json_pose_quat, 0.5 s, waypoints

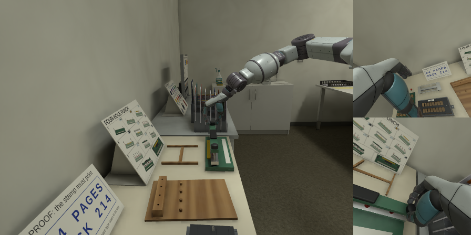R 584 -643 119, 3 -1 -100, 91 -42 3, 19, tips 20 37 153, 34 77 154, 8 76 154. L 724 149 590, 0 0 -100, -99 -12 0, 119, tips 22 14 152, 30 -130 154, 6 -130 154. Camera 868 541 479, -7 -96 -26, -100 8 -4
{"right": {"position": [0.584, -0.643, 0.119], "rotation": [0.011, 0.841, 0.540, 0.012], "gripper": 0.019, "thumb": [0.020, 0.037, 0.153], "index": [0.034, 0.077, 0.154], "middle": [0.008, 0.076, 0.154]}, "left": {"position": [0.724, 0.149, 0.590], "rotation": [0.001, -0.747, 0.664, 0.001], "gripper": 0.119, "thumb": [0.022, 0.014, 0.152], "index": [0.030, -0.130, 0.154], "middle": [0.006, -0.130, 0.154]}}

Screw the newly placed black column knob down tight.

{"right": {"position": [0.585, -0.644, 0.118], "rotation": [0.015, 0.909, 0.417, 0.007], "gripper": 0.005, "thumb": [0.027, 0.066, 0.143], "index": [0.032, 0.064, 0.151], "middle": [0.008, 0.065, 0.149]}}
